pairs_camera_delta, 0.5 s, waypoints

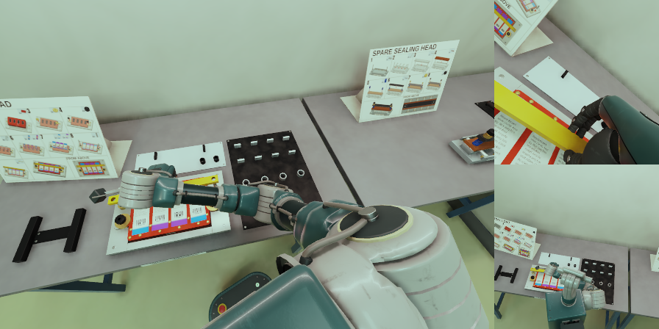R -268 77 633, 0 55 84, -22 -82 54, 20, tips 15 29 124, 24 64 125, 7 64 125, -10 43 56, -22 42 51. Base. Head -30 56. Camera 1541, 0 -56 -83

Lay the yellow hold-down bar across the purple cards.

position x=+0 y=+4 z=+1 rotation rx=-0.2 ry=+0.7 rz=+1.4 grip=-15 thumb thumb_x=+3 thumb_y=+24 thumb_z=-9 index index_x=-2 index_y=-12 index_z=-4 middle middle_x=-1 middle_y=-10 middle_z=-4 ring ring_x=+0 ring_y=+0 ring_z=+0 little little_x=+0 little_y=+0 little_z=+0 | base forward=+0 left=+0 turn_left=+0.0 | head pan=+0.2 tilt=-0.1
